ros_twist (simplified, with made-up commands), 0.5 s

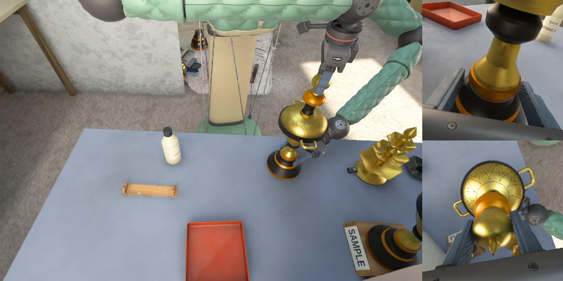R 672 72 405, 0 1 -100, -91 41 0, 47. L 672 78 72, 29 -91 -28, -95 -30 1, 74. Base. Camera 1137 -276 792, -62 7 -78, 12 99 0

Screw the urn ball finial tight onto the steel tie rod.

right_twist: {linear: {x: 0.000, y: 0.000, z: -0.001}, angular: {x: 0.00, y: 0.00, z: -1.79}}
right_gripper: {position: 0.037}
left_twist: {linear: {x: 0.000, y: 0.000, z: 0.000}, angular: {x: 0.00, y: 0.00, z: 0.00}}
left_gripper: {position: 0.072}
cmd_vel: {linear: {x: 0.000, y: 0.000}, angular: {z: 0.000}}
